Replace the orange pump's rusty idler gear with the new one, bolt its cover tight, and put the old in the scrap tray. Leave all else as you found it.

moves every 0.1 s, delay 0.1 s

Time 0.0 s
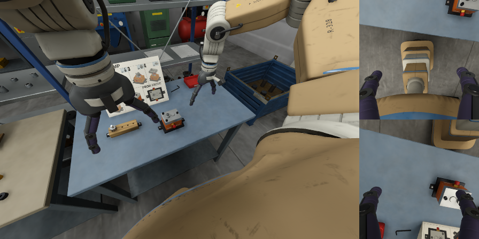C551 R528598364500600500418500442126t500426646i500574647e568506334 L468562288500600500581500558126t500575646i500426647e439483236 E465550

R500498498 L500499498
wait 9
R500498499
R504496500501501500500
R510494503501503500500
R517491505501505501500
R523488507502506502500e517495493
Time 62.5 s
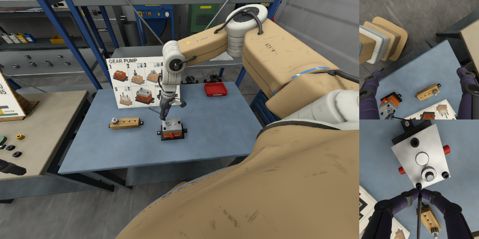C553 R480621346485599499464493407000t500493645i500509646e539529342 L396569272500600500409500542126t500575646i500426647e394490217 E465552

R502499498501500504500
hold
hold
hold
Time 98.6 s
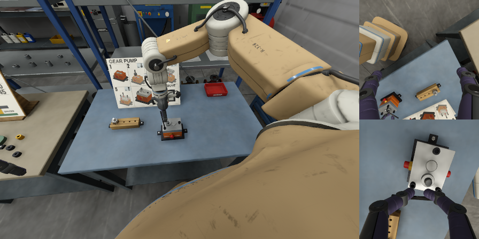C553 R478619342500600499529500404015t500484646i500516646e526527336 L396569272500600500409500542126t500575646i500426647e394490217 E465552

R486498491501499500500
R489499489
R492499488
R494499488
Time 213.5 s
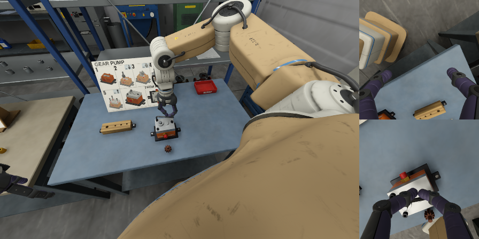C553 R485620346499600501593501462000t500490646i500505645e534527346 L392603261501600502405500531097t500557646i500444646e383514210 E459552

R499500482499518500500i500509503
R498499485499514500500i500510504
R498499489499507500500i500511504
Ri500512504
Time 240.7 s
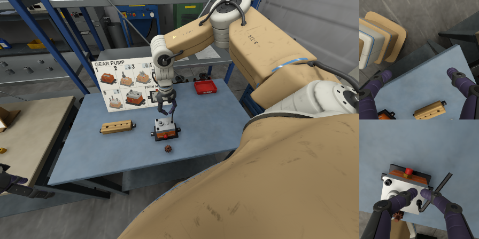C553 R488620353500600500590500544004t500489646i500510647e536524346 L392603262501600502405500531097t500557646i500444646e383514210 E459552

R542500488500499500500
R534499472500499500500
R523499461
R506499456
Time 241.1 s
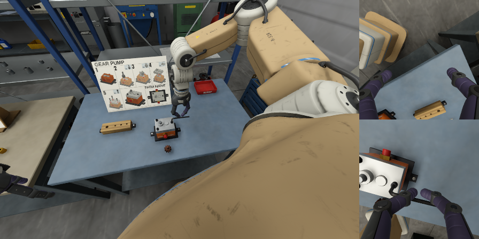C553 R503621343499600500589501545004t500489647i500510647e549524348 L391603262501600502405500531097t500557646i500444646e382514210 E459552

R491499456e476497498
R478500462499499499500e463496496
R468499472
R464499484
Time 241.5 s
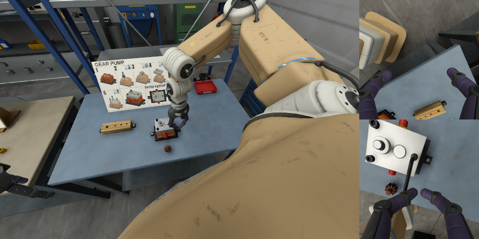C553 R494621328500600500589500546004t500489646i500510647e536523346 L391604262501600502405500531097t500557646i500444646e383515211 E459552

R462498495500501500500
R465498506500512501500
R471498513500524501500t500500499
R478498517500530501500
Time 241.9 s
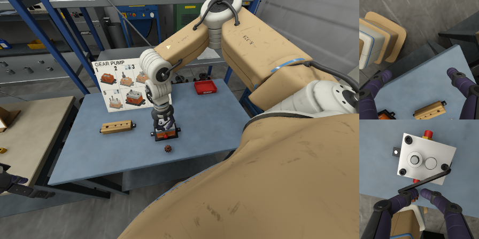C553 R479621329500600500596500529003t500490646i500510647e524524343 L392604262501600502405500531097t500557646i500444646e383515211 E459552

R484498520500533501500t500499500
R489499521501532501500
R493499520501528500500t500497501e495501498
R496498519501524500500e496499498
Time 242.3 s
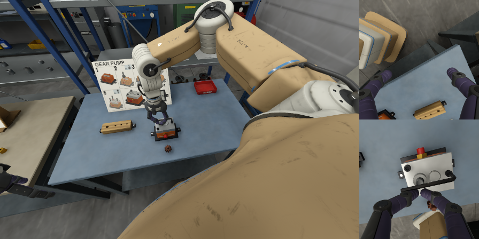C553 R473621338500600499598500482001t500492645i500510647e521526342 L391603262501600502405500531097t500557646i500444646e382515211 E459552

R499498517501521501500e500500500
R501499515501518501500t500495502e501503501
R502498514501514500500
R503498509501508500500t500494503
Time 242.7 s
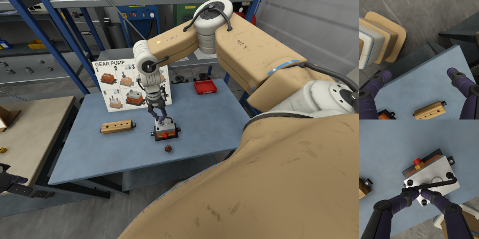C553 R473620344500600500590500456001t500493645i500510647e522527343 L391603262501600502405500531097t500557646i500444646e383515211 E459552

R503499505t500493503
Rt500492503
hold
Rt500491503
R503499505500502500500
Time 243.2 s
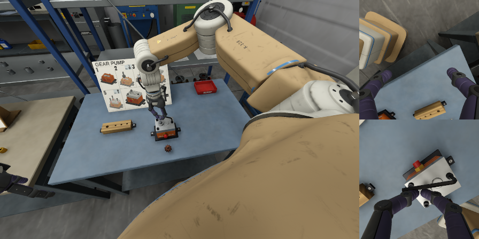C553 R473620344500600500589500454001t500492645i500510647e522527343 L391604262501600502405500531097t500557646i500444646e383515211 E459552

R503499507500506500500t500491503
R503499509501509500500t500490503
R504499510501510500500
R505499510501511500500
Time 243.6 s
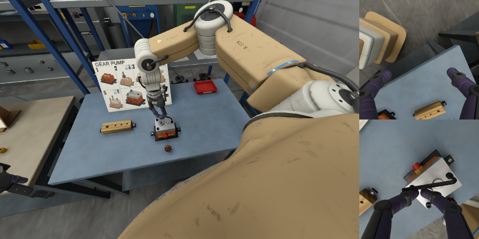C553 R473620346500600499583500444002t500491645i500510647e522528343 L391604262501600502405500531097t500557646i500444646e383515211 E459552

R505499509501511500500t500490503
R505499509500510500500t500490503
R506499510500510500500t500490503
R507500510501510500500
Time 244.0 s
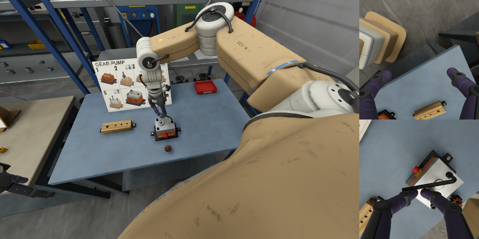C553 R474620348499600499573500432003t500490646i500510647e524528344 L392604262501600502405500531097t500557646i500444646e383515211 E459552

R507500510501510500500t500490503
R508500509501511499500
R508500509501511499500
R509500510501510500500
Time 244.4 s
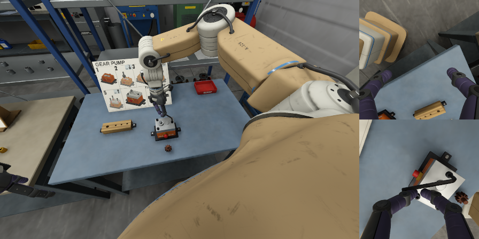C553 R475620350500600499562500422004t500489646i500510647e525529344 L392604262501600502405500531097t500557646i500444646e383515212 E459552

R510500510501510500500
R510500509501511499500
R510500509501511499500
R511500509500510499500
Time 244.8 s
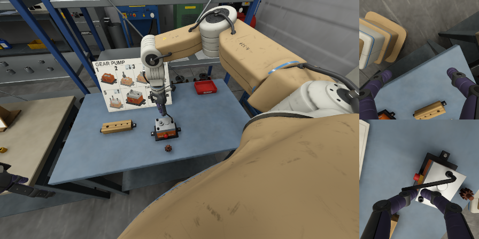C553 R476620352499600500550500413004t500489646i500510647e526530345 L392604262501600502405500531097t500557646i500444646e383515212 E459552

R512500509500511499500
R512500509501511499500
R513500509501511499500
R513500508501511499500
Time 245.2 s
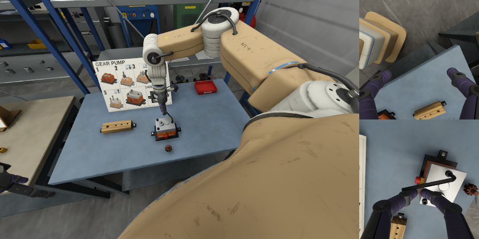C553 R478620354499600499536500407004t500489646i500510647e528531346 L392604262501600502405500531097t500557646i500444646e384514211 E459552

R514500508501511499500e504496501
R514501508501511499500e502495500
R515500507501511499500e502496500
R516500507500511499500e504499501
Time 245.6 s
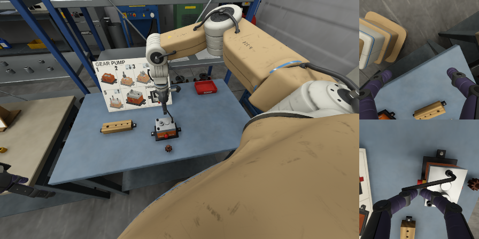C553 R480620356498600500519500402004t500489646i500510647e531529346 L392604262501600502405500531097t500557646i500444646e384514211 E459552

R516501507500511498500e504504502
R516501506501511498500e502504501
R516501505501510498500
R517501505500509498500
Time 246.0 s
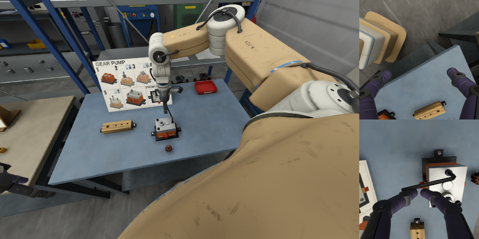C553 R482620357498600500505500400004t500489646i500510647e533529346 L392603262501600502405500531097t500557646i500444646e384514211 E459552

R517501504500509499500
R517501504501509498500t500491503
R518501504500509498500
R518501503500509498500
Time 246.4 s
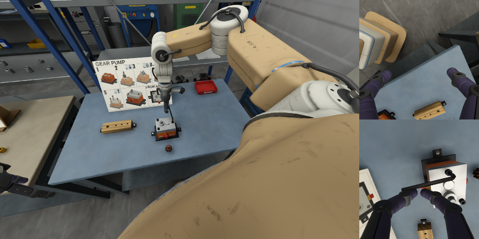C553 R483620357498600500495500400004t500489646i500510647e535530347 L393603262501600502405500531097t500557646i500444646e384514211 E459552

R518501503500509498500
R518501502500509498500t500492502e501499500
R518501502500510498500e502496500
R519502502500510497500e501497500
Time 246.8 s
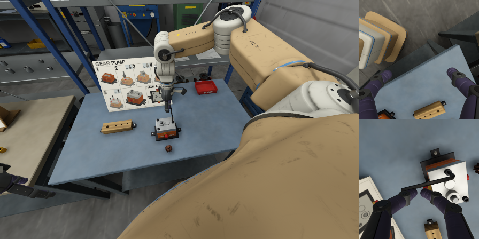C553 R485620358497600500483499402004t500489646i500510647e537529347 L393604262501600502405500531097t500557646i500444646e384514210 E459552

R520501501500509497500t500492502
R503499499500499500500
hold
hold
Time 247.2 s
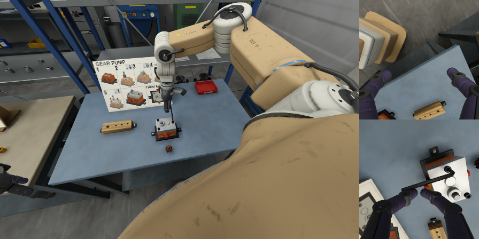C553 R483620357496600500481499402005t500488646i500510647e536529347 L393603262501600502405500531097t500557646i500444646e383514210 E459552

hold
hold
Rt500494502
hold
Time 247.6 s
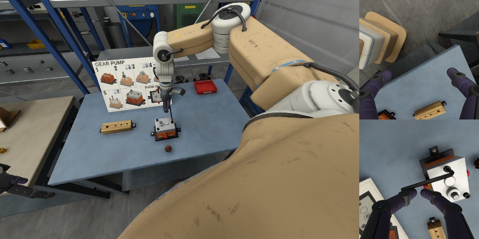C553 R483620358496600500481499402005t500488646i500510647e535529347 L392604262501600502405500531097t500557646i500444646e383515210 E459552

hold
R498494499t500490502i500505500
R491486495500501499500t500481501i500512500
R494477484500504500500t500481500e494486496
R500473471500509500500t500492499e501479496
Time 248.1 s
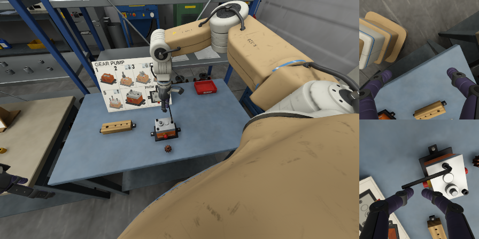C553 R480616356497600500479499402025t500475648i500516647e532525345 L392604262501600502405500531097t500557646i500444646e383515210 E459552

R506482459500521499500t500504499e501482496
R508493451499534499500t500508499e499490497
R508498448498540499500e494492496
R508499449498540499500e489494495
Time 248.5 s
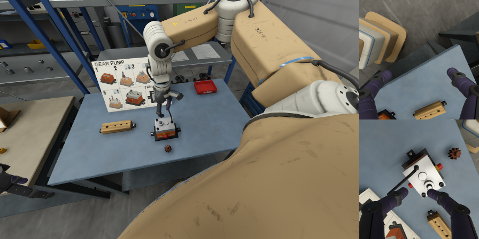C553 R482609338497600501443499418030t500475646i500522647e533518344 L392603262501600502405500531097t500557646i500444646e383514210 E459552

R509500447498541498500t500502500e485499495
R508503450499540498500t500501500e480497493
R507518461499534499500e478507494
R505534474499525499500e479523498
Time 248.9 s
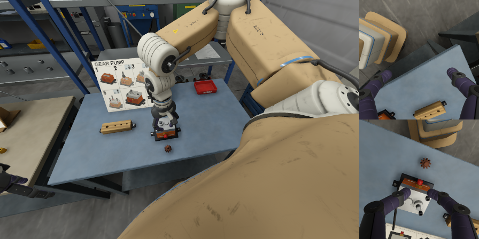C553 R485611317500600501407500464028t500477646i500522647e525518342 L392603262501600502405500531097t500557646i500444646e383514210 E459552

R503540487499514500500e486533502
R502536496e493533503
R502523499
R502510499
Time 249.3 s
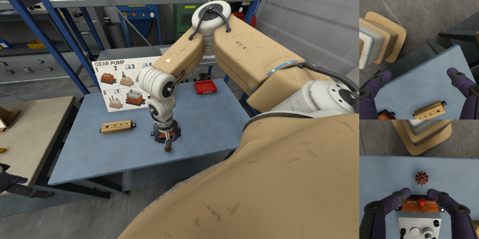C553 R486628313501600500402501481028t500477646i500522647e520531342 L392603262501600502405500531097t500557646i500444646e383514210 E459552

hold
R501499499500500500500
hold
hold
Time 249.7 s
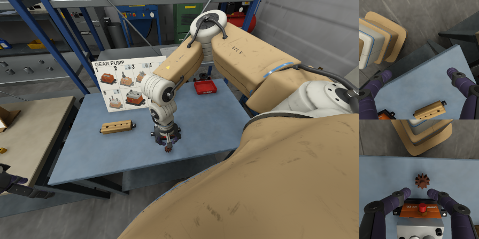C553 R486629313501600500402501481028t500477646i500522647e520532342 L392603262501600502405500531097t500557646i500444646e383515210 E459552

hold
hold
hold
R501499500
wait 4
R499503498
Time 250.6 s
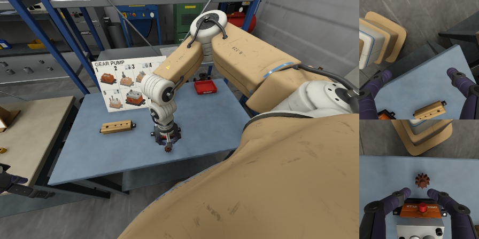C553 R486629313501600500402501481028t500477646i500522647e520532342 L392603262501600502405500531097t500557646i500444646e383515210 E459552

R497508497
R497512497500500501500
R498515498
R500512499
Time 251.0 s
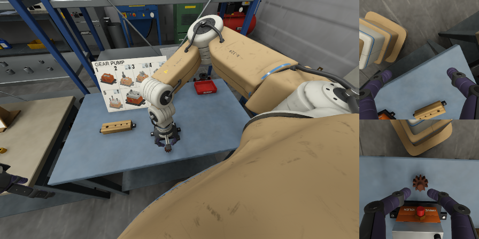C553 R485634312500600500402500481028t500477646i500522647e518536342 L392604262501600502405500531097t500557646i500444646e383515210 E459552

R501509499
R501505499
R501503499
hold
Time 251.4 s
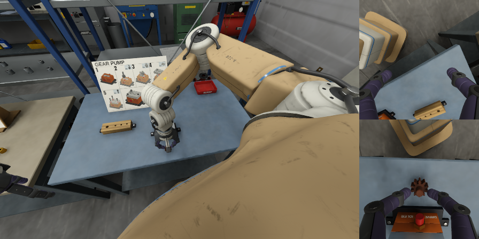C553 R485638312500600500402500481028t500477646i500522647e518539341 L392603262501600502405500531097t500557646i500444646e383514210 E459552

hold
hold
Rt500506500i500494500
hold
Rt500506500i500494500
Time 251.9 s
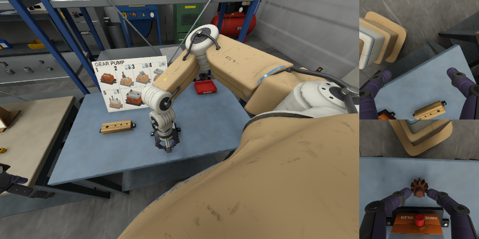C553 R485638312500600500402500481018t500483646i500517647e518539341 L392603262501600502405500531097t500557646i500444646e383515210 E459552

Rt500506500i500494500
Rt500505500i500494500
Rt500506500i500494500
Rt500503499i500494498
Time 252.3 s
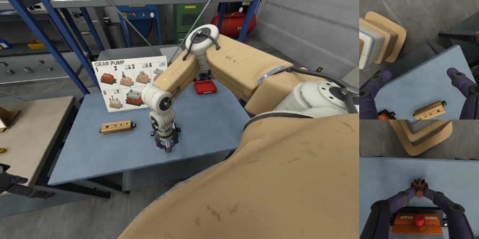C553 R485638312500600500402500481011t500487647i500514648e518539341 L392604262501600502405500531097t500557646i500444646e383515210 E459552

Rt500510495i500485493
Rt500516492i500476487
Rt500518491i500475486
Ri500474486
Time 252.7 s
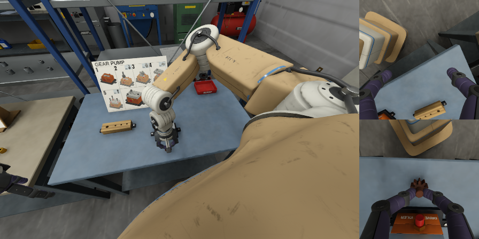C553 R485638312500600500402500481008t500488646i500512647e518539341 L392604262501600502405500531097t500557646i500444646e383515210 E459552

Ri500475487
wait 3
R501496499
R501493499
R501491500
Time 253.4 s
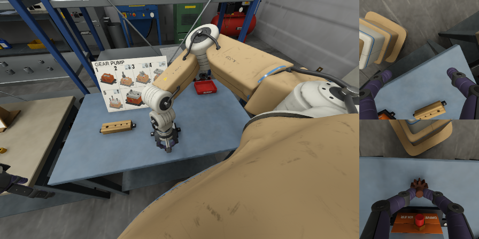C553 R485637312500600500402500481008t500488646i500512646e518538341 L392603262501600502405500531097t500557646i500444646e383514210 E459552

R501490500
R501488499
R501488499
R501489499
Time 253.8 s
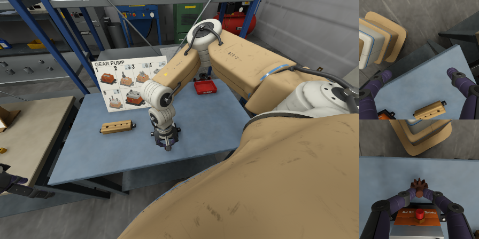C553 R485633312500600500402500481008t500488646i500512646e519535342 L392603262501600502405500531097t500557646i500444646e383515210 E459552

R501490499
R500491499
R501494500
hold
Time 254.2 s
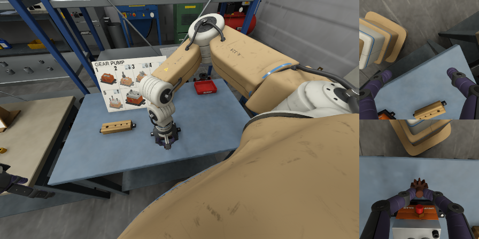C553 R485630312500600500402500481008t500488646i500512646e519533342 L392603262501600502405500531097t500557646i500444646e383515210 E459552

R501498499
hold
R503497499
R513491502500502500500
R525484507500505500500
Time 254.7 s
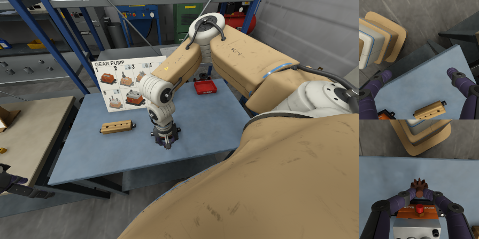C553 R487628312500600500402500482008t500488646i500512646e522532343 L392604262501600502405500531097t500557646i500444646e383515210 E459552

R537485515500507500500e538488512
R547489522500509500500e552491513
R551493526500510499500e561496512
R550496528500509499500e563499506
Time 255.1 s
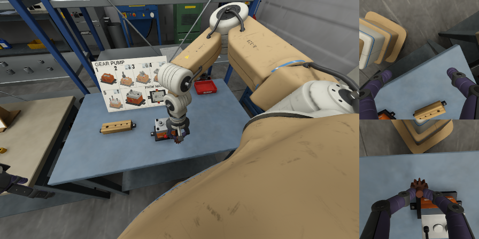C553 R506624322500600500400500495008t500488646i500512646e544528348 L392604262501600502405500531097t500557646i500444646e382515210 E459552

R546497531500509500500
R544497534500510499500
R539498539500510499500
R536499542500509499500
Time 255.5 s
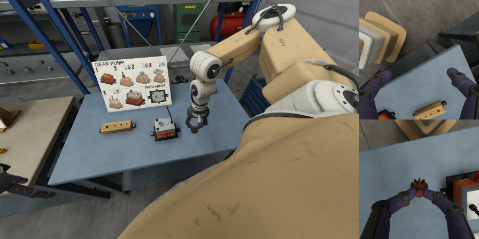C553 R522623335500600499400500508008t500488646i500512646e571530346 L391604262501600502405500531097t500557646i500444646e382515210 E459552

R534498545501509499500
R532498545501509499500
R532498547501510499500
R531498544502510500500
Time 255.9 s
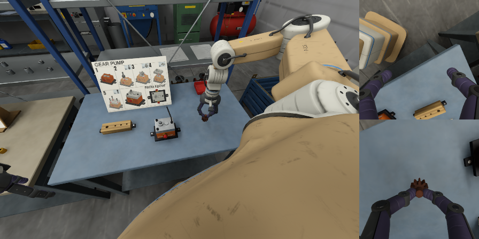C553 R537624355500600499402500522008t500488646i500512646e585534341 L391604262501600502405500531097t500557646i500444646e382515210 E459552

R527497537502508500500e503498497
R521497529501506499500
R509497516
hold
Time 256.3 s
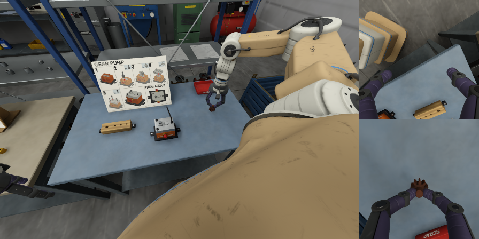C553 R548623370500600499405500533008t500488646i500512646e586533340 L391603262501600502405500531097t500557646i500444646e382514210 E459552

hold
hold
hold
R500498499
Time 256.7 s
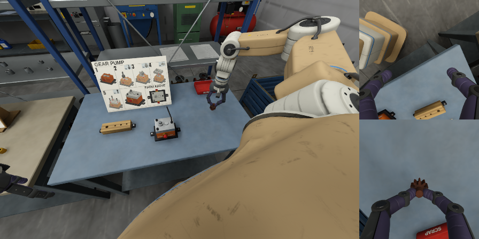C553 R548623371500600500405500533008t500488646i500512646e586533340 L391603262501600502405500531097t500557646i500444646e382514210 E459552

B499498503
B495493510
B489486520
B483479531
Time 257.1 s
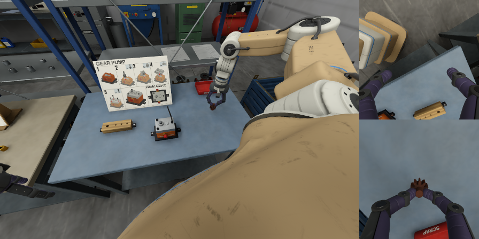C553 R549623371500600500405501532008t500488646i500512646e588533339 L392604262501600502405501531097t500557646i500444646e383514210 E459552

B478473540
B474467548
B471461555
B469459558
